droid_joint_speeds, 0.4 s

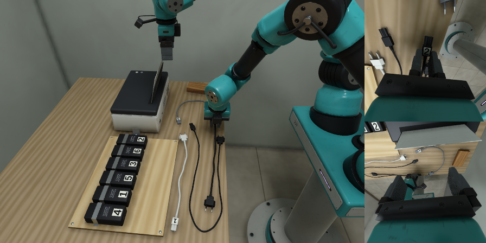R joints -12 35 80 -21 70 20, 686 -233 308, 0 0 -100, 0 -100 0, 94. L joints -36 53 112 -11 19 -47, 503 -122 52, -1 -26 -97, -100 7 -1, 18. Camera 621 624 695, 2 -76 -65, -100 -1 -2

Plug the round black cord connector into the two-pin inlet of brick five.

[0.00, 0.00, 0.00, 0.00, 0.00, 0.00, 0.00, 0.00, -0.06, -0.02, 0.05, 0.10, -0.05, 1.00]
